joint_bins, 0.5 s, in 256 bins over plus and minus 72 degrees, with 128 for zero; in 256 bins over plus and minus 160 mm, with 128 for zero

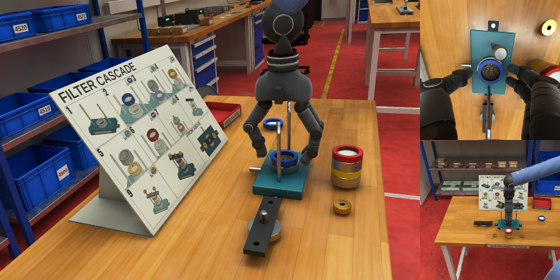R joints 110 22 -121 96 -65 16 13, 802 -85 905, -1 0 -100, -87 50 0, 71, tips 0 -47 176, 15 46 178, -15 46 178. Torso joints 657. Base. Camera 1040 574 1254, -11 -90 -41, -98 16 -9

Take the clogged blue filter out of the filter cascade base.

127 128 128 128 128 127 128 117 128 129 128 128 127 128 128 126 128 128 128 128 128
